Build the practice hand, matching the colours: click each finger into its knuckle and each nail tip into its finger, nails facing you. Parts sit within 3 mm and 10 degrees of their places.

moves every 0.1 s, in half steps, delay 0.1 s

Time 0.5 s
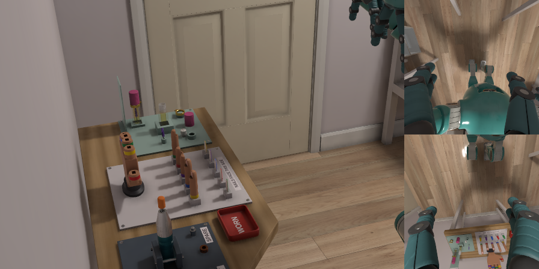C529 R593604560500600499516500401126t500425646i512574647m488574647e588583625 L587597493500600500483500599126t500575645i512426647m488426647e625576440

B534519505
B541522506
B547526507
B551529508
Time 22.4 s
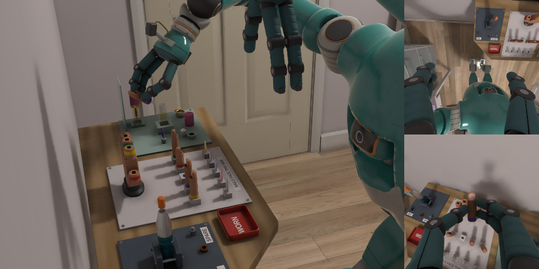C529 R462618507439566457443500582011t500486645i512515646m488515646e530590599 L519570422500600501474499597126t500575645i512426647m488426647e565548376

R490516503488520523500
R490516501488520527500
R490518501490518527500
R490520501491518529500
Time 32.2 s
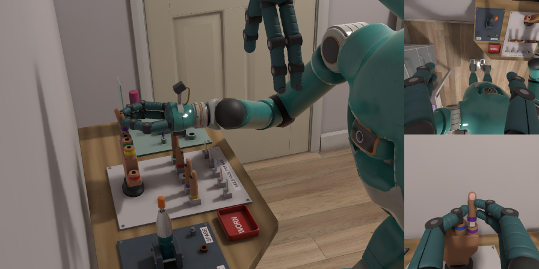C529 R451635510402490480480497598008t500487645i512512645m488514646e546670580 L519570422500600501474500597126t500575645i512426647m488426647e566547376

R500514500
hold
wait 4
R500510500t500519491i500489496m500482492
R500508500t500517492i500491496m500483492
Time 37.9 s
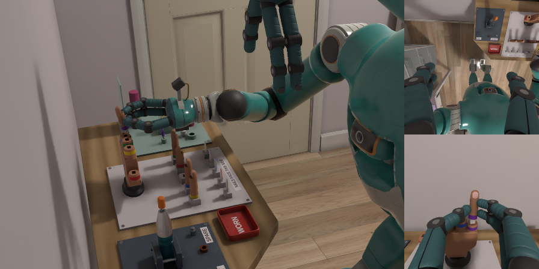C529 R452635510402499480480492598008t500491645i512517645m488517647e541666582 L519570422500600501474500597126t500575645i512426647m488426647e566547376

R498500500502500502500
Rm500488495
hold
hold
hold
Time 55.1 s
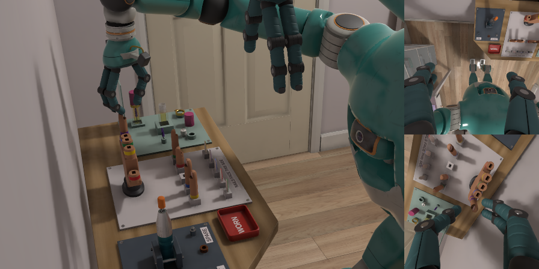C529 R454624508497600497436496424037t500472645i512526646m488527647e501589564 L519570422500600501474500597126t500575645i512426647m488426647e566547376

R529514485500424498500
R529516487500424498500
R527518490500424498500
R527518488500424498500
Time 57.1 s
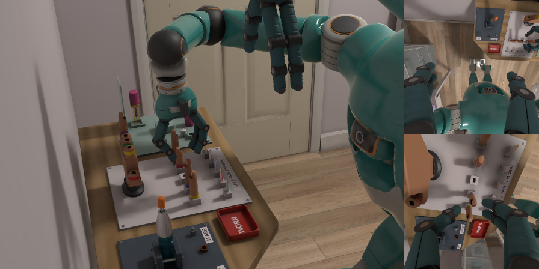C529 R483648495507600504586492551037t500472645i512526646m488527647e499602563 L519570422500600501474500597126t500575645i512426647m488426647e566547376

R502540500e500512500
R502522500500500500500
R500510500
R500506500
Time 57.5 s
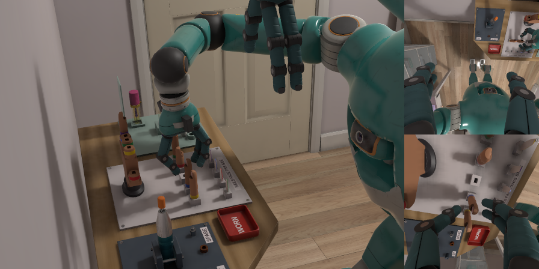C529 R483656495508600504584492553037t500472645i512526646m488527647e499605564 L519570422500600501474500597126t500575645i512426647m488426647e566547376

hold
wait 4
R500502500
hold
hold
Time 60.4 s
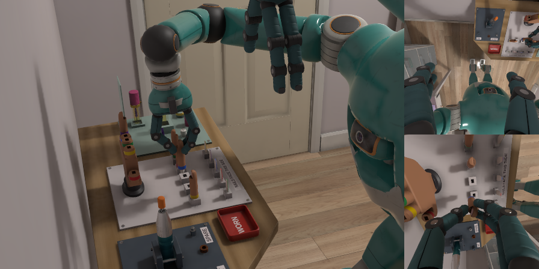C529 R479644496508600501599492511007t500487645i512511646m488511647e499601564 L519570422500600501474500597126t500575645i512426647m488426647e566547376

R476472506500574500500e505484508
R477472508500574500500e505482506
R477472508500574500500t500512495
R477476508500574500500t500513495
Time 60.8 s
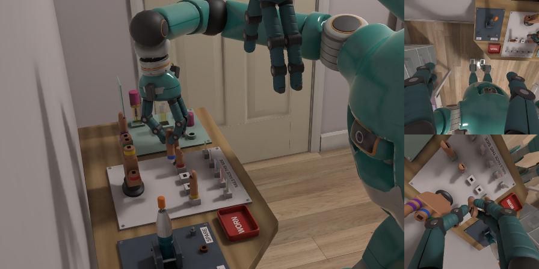C529 R474638498507600496590492457006t500487645i512511646m488511647e501596566 L519570422500600501474500597126t500575645i512426647m488426647e566547376

R475476508500574500500i500491497m500489496
R474472506500574502500i500491496
R476472506500574502500t500513494
R477474508500574500500m500488495e504480502 Le502500500
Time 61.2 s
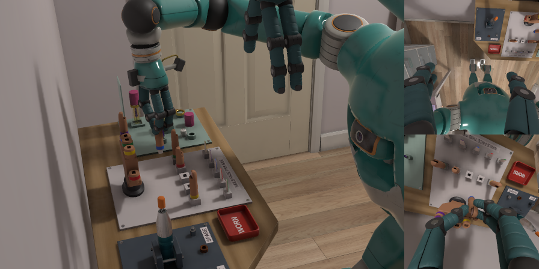C529 R468632499504600493552492415006t500487646i512511646m488511647e501594566 L519570422500600501474500597126t500575645i512426647m488426647e566547376

R477474508500574500500t500514494i500491496
R477474508500574500500
R476474506500574500500i500490496
R474474506500574500500t500514493m500487495
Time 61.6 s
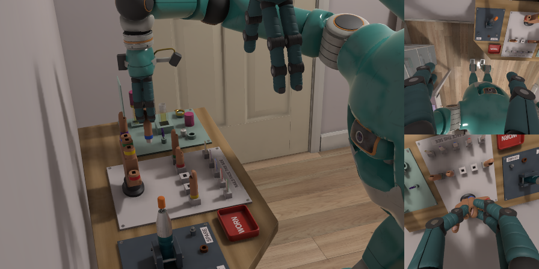C529 R463627501500600491499491400006t500488645i512511646m488511647e502590566 L519570422500600501474500597126t500575645i512426647m488426647e566547376

R474474506500574500500t500515493
R475474508500574500500e501482492
R475476508500574500500e501478490
R474474506500572502500
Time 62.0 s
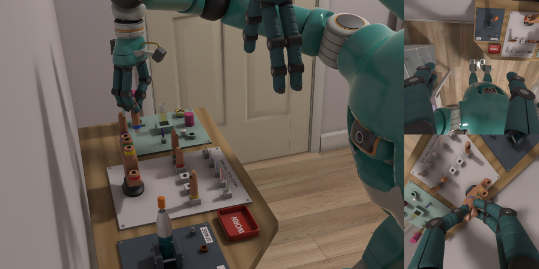C529 R457621503496600493445491417006t500488645i512511646m488511647e502587565 L519570422500600501474500597126t500575645i512426647m488426647e566547376

R474478506500558502500
R476488506500544500500
R484506505500526500500
R494524503500510500500
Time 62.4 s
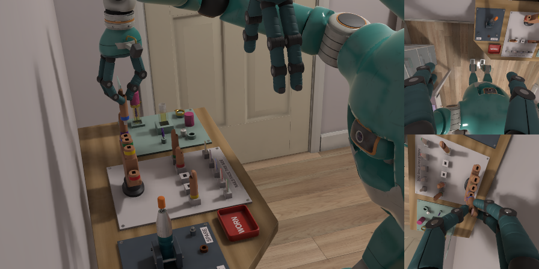C529 R452617504493600495417491445006t500488645i512511646m488511647e501584562 L519570422500600501474500597126t500575645i512426647m488426647e566547376

R500526502
R500518500
R500510500500500500500
hold
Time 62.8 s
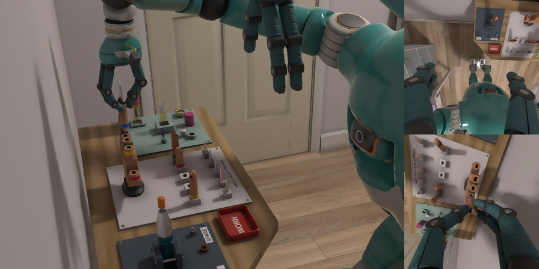C529 R452622505493600495416491447006t500488645i512511646m488511647e501586563 L519570422500600501474500597126t500575645i512426647m488426647e566547376

R500502500
hold
hold
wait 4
R498502498502492500500
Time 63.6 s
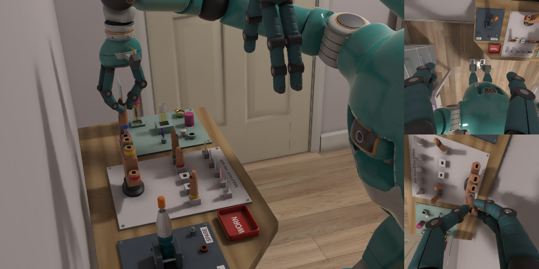C529 R452622505493600495416491447006t500488645i512511646m488511647e501586563 L519570422500600501474500597126t500575645i512426647m488426647e566547376

R498504498502484500500
R498508498502488500500
R500510500
R500510500
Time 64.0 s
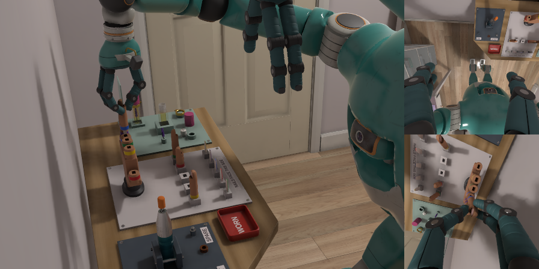C529 R451623504493600496420492441006t500488645i512511646m488511647e501587562 L519570422500600501474500597126t500575645i512426647m488426647e566547376

R500508502
R500510502
R500510500
hold
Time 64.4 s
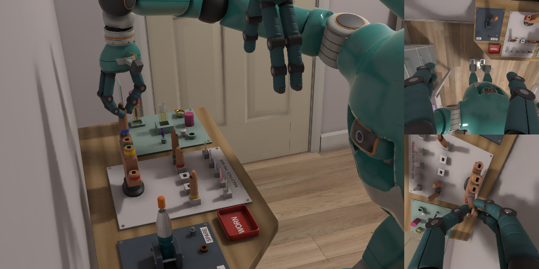C529 R451626505493600496420492441006t500488645i512511646m488511647e501588562 L519570422500600501474500597126t500575645i512426647m488426647e566547376

hold
hold
R500508500t500520489i500485493m500482491
R500516500t500522489i500484493m500480491
R500518500
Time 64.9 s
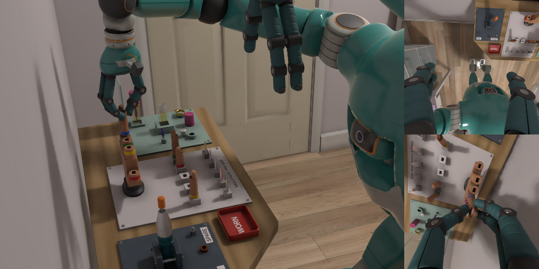C529 R451627504493600496420492441005t500488645i512511646m488511647e501589563 L519570422500600501474500597126t500575645i512426647m488426647e566547376

R500520500i500483493
R498524500e502500504
R498528502e500504504
R500528500
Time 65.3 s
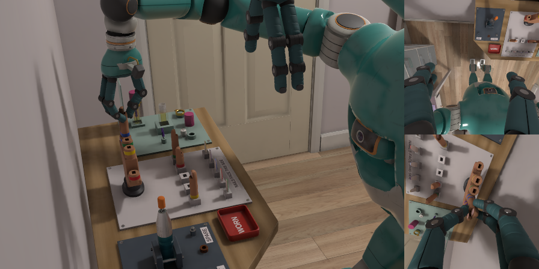C529 R451628505492600496420491441004t500488645i512510646m488510646e501588563 L519570422500600501474499597126t500575645i512426647m488426647e566547376

R500526500
R500518500
R500508500
R500502500
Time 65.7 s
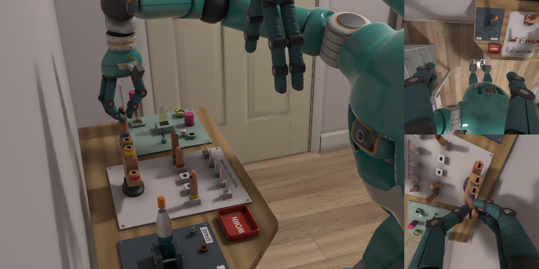C529 R451628505492600495420491441004t500489645i512510646m488510646e501588564 L519570422500600501474500597126t500575645i512426647m488426647e566547376

R500496498t500522488m500481491
R500496498
hold
R500496500
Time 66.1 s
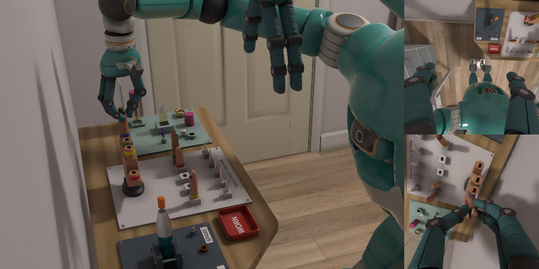C529 R451628505494600496420492441004t500488645i512510646m488510647e501588563 L519570422500600501474500597126t500575645i512426647m488426647e566547376

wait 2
Rt500512495i500492496m500490496
R500498500t500501500i500499500m500499500
Rt500499500i500501500m500501500
R500496500t500498500i500503500m500503500
R500484500t500497499i500504499m500504499
R500468500t500492499i500508499m500509499
R502450502t500489500i500510500m500510500
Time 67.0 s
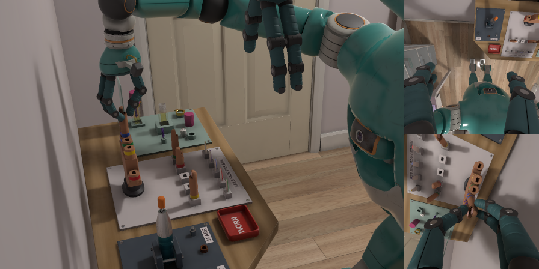C529 R451626505493600496420492441011t500485646i512514646m488513647e501588563 L519570422500600501474500597126t500575645i512426647m488426647e566547376

R507444505t500493500i500508500m500508500
R515462515m500504500
R527490528500502500500i500501500
R542524540500504500500
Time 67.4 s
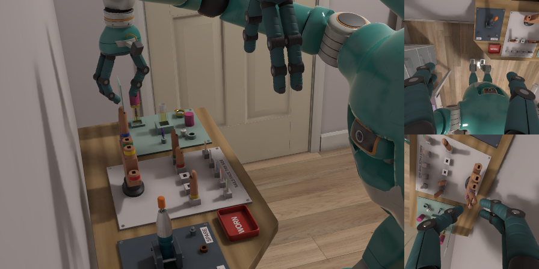C529 R453616506493600496420492441029t500476645i512523646m488522647e502584562 L519570421500600501474499597126t500575645i512426647m488426647e566547376

R550550548500504500500e535512575
R555564551498504500500
R557570551498506498500
R553572550498506498500
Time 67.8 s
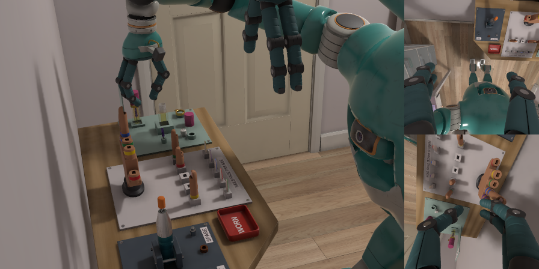C529 R464625516492600496418491443029t500476645i512523646m488523647e509586577 L519570422500600501474499597126t500575645i512426647m488426647e566547376

R548574546500504498500
R542578540500504500500
R531580531
R518572517500502498500
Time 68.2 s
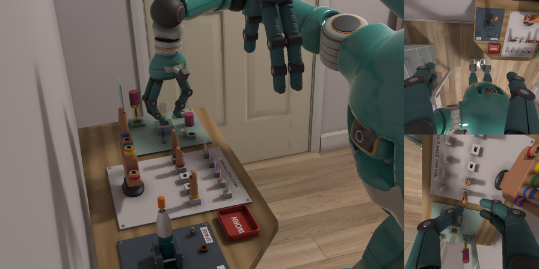C529 R474641526492600495416491446029t500476645i512523646m488523647e519590590 L519570422500600501474499597126t500575645i512426647m488426647e566547376

R507556505
R502538500
R500522500
R500510500
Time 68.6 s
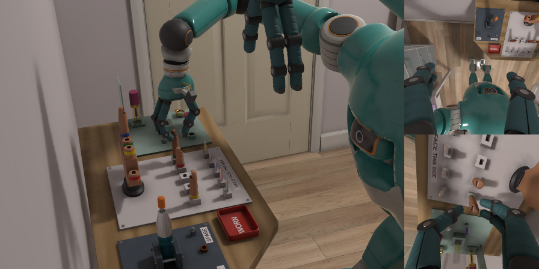C529 R477654528493600496416492447029t500476645i512523646m488523647e521593593 L519570422500600501474499597126t500575645i512426647m488426647e566547376

R498504500
hold
hold
hold
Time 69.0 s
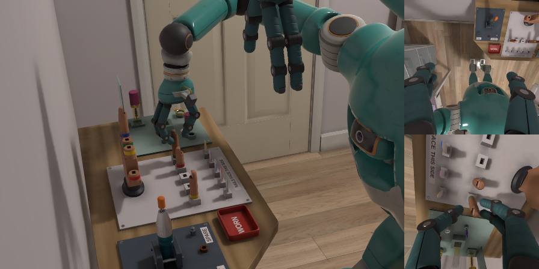C529 R476656528493600496416492447029t500476645i512523646m488523647e521593593 L519570422500600501474500597126t500575645i512426647m488426647e566547376

Rt500504500i500496500m500495500
R498500498500500502500
Rt500504500m500495500
Rt500504500i500496500m500495500
Rt500504500i500496500m500495500
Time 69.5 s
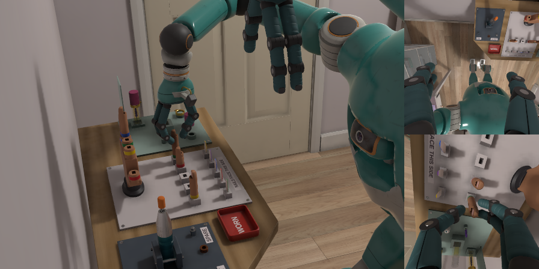C529 R476656528492600496416491447021t500480645i512519646m488518647e521593593 L519570422500600501474500597126t500575645i512426647m488426647e566547376

Rt500504500m500495500
Rt500504500i500496500m500495500
Rt500504501i500496501m500495500
Rt500504501m500495500
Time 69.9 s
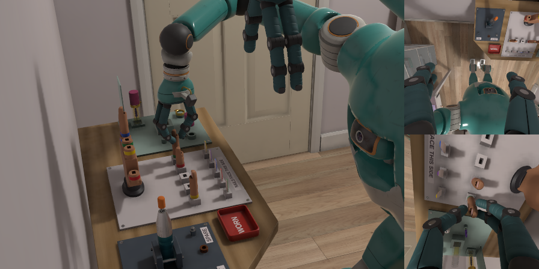C529 R476656528492600496416491447012t500485645i512515646m488513647e521593593 L519570422500600501474500597126t500575645i512426647m488426647e566547376

R500498500t500499500i500495500m500500499
R500486500i500494499m500500499
R498468498i500494499
R491446489t500507498i500498499m500495499e493482489
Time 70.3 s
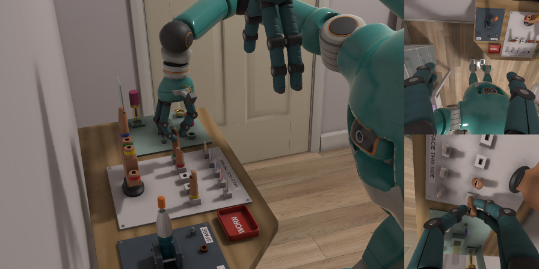C529 R476653527492600496416491447010t500484646i512511647m488513647e521593593 L519570422500600501474500597126t500575645i512426647m488426647e566547376

R482430478t500513496i500497498m500492498e482480478
R475420466t500511496i500498498m500494498
R470418458t500510496i500494497m500493497
R466418457t500510496i500492497m500491496
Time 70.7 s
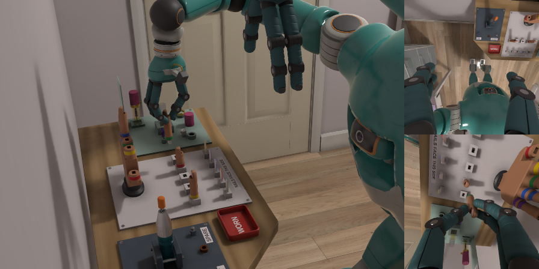C529 R472638522492600495416491447007t500487645i512511646m488512647e517589588 L519570422500600501474500597126t500575645i512426647m488426647e566547376

R464420457t500511496m500490496
R466420455
R466418453
R466418455500500500500e474464432
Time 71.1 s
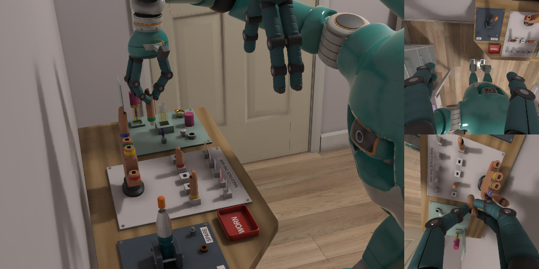C529 R464620512493600495416491447006t500487646i512510646m488512647e508586576 L519570422500600500474500597126t500575645i512426647m488426647e566547376

R466424455e482456431
R468436459e488454435
R473452462e493460442
R477482470e499472462
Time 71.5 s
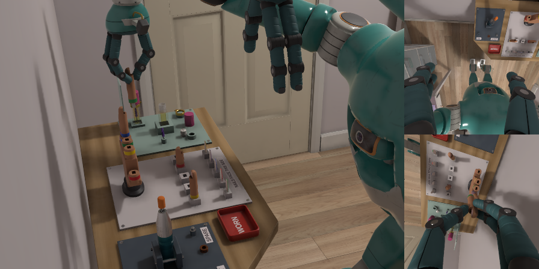C529 R457604503493600495416492447006t500487646i512510646m488512647e504577561 L519570422500600501474500597126t500575645i512426647m488426647e566547376

R482514480
R489546489
R495570494
R498568498
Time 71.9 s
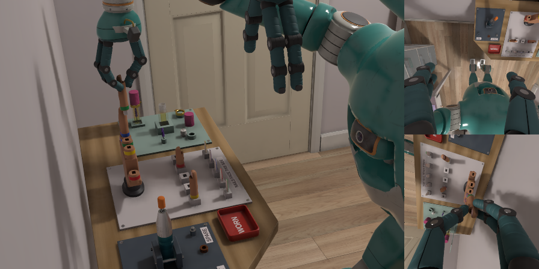C529 R454609499493600495416492447006t500487646i512510646m488512647e502575556 L519570422500600501474500597126t500575645i512426647m488426647e566547376

R500550500
R500532500
R500520500
R500510500
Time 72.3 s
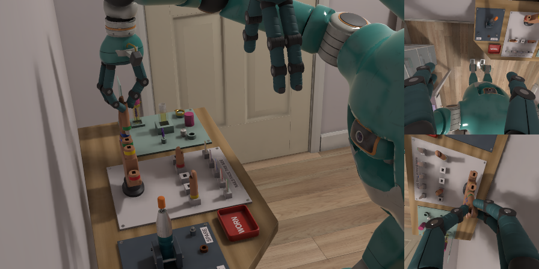C529 R453619499493600495416491447006t500487646i512510646m488512647e501581559 L519570422500600501474500597126t500575645i512426647m488426647e566547376

R500504500
hold
hold
Rt500510496i500493498m500489496
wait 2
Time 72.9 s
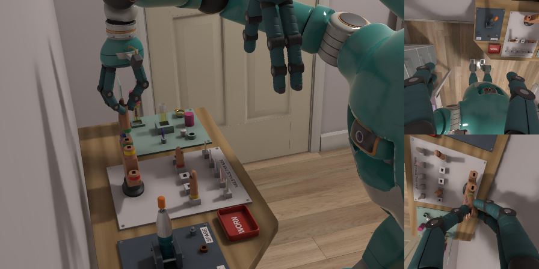C529 R453620499493600495416491447006t500487646i512511646m488512647e501581559 L519570422500600501474500597126t500575645i512426647m488426647e566547376

hold
hold
hold
R498504498504504502500
R498508498509506505500
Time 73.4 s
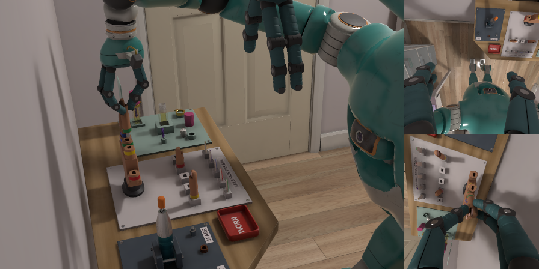C529 R453620499492600496415491447006t500487646i512510647m488511647e501581559 L519570422500600501474500597126t500575645i512426647m488426647e566547376

R498508498
R500508500e502492500
R500510500e500498500
R500508500500500500500e498502498
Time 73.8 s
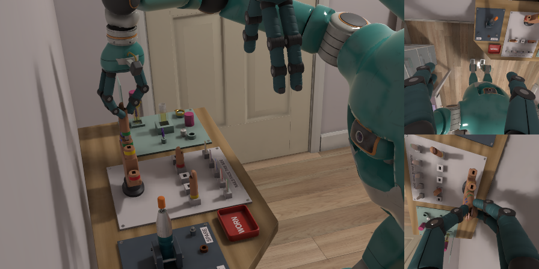C529 R453622499490600499414491449006t500487646i512510647m488511647e501581558 L519570422500600501474500597126t500575645i512426647m488426647e566547376

R500510500
R500508500
hold
R500502500
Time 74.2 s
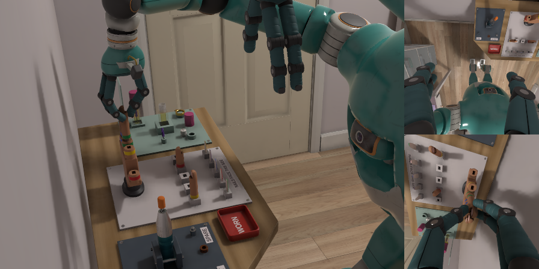C529 R453624498490600499414491449006t500487646i512510647m488511647e501581558 L519570422500600501474500597126t500575645i512426647m488426647e566547376

hold
hold
R500508500t500512495i500492497m500487495
R500516500t500515493i500490495m500485493
R500518502t500516493i500489495
